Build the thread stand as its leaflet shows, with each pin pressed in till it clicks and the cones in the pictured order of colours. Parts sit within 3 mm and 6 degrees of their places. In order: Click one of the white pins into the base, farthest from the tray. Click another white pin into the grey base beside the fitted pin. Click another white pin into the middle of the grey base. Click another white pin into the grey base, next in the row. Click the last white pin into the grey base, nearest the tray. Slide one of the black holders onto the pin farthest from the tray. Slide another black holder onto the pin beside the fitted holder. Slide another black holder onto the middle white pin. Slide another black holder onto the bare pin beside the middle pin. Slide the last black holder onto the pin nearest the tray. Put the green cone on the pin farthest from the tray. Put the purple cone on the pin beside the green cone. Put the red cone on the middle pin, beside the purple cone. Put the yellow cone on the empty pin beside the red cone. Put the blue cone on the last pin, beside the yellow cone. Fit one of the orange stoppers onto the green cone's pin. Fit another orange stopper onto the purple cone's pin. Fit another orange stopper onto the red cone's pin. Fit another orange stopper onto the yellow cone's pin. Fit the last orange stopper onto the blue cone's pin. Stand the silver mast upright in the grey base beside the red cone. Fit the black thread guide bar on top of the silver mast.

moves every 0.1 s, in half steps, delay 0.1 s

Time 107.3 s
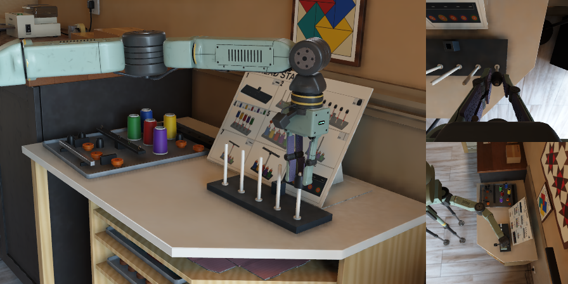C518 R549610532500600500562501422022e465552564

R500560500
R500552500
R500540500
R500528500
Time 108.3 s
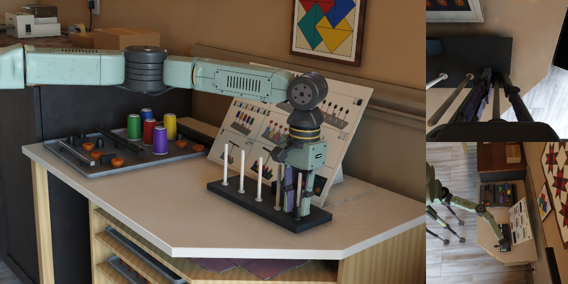C518 R549623532500600500562500422022e465559564

hold
hold
hold
hold
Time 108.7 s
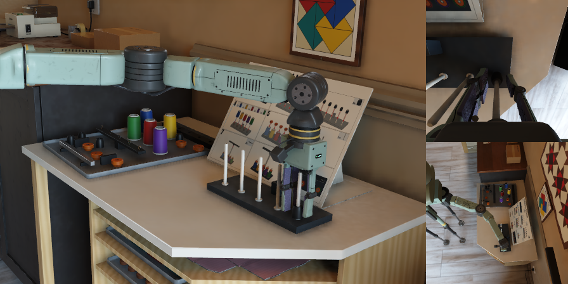C518 R549623532500600500562500422042e465559564

hold
R500488500
R500466500
R499438503e500478504
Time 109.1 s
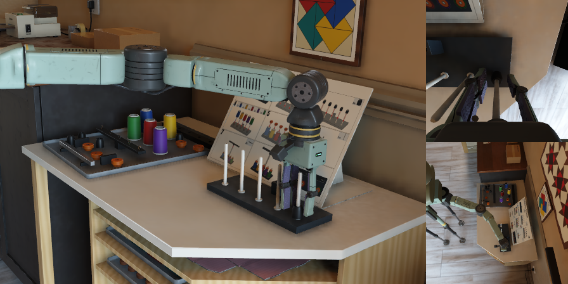C518 R549620532500600500562500422042e465557565

R497416503500498500500
R498402505500494500500
R495394509500492500500
R492394517500490500500
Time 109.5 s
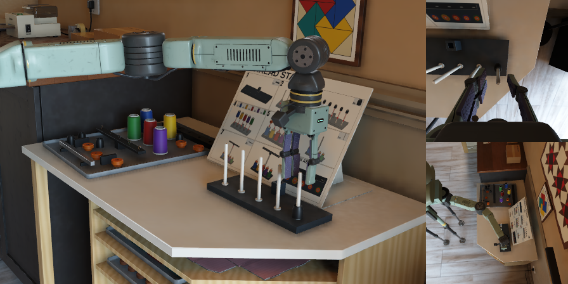C518 R549599533500600500565500424042e464548566

R488398523500486500500
R483406532501484502500
R479416542499484503500
R475434553498484501500
